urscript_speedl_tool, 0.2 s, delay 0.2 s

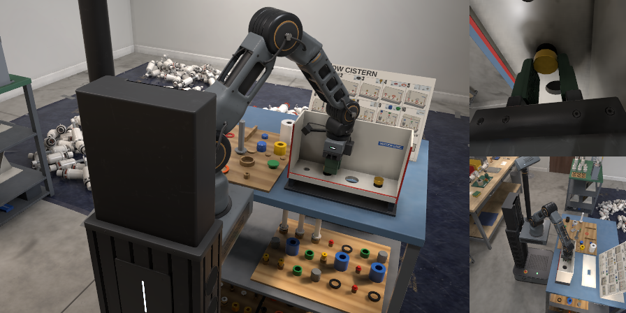R 317 617 1072, -1 100 0, 44 0 90, 27. Base. Camera 701, 2 48 88, 100 -3 0

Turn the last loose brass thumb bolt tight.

speedl(in_tool([0.003, -0.021, 0.000, -0.01, 0.00, 2.18]), a=5)
rq_move(195)
set_base([0.000, 0.000, 0.00])
